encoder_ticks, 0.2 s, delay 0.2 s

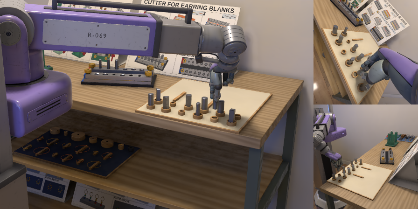R joints 51 84 87 37 -80 -86, 493 -370 89, 0 0 -100, 87 50 0, 9, tips 15 36 122, 24 61 123, 6 60 123, -8 29 67, -17 31 59. Torso joints 702. Base. Camera -864 -854 626, 83 42 -37, 45 -89 1
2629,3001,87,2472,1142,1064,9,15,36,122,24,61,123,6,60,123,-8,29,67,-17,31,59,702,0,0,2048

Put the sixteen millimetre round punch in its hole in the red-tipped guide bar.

2612,3021,79,2469,1136,1090,0,15,43,120,24,59,123,6,54,121,-8,29,66,-16,31,59,702,0,0,2048
